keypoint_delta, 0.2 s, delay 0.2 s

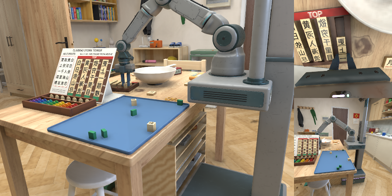R -140 291 1314, 0 100 1, 94 0 -33, 23. Base. Camera 334, -1 28 96, 100 5 0

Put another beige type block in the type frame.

R504500513509501497491501504 B500500500
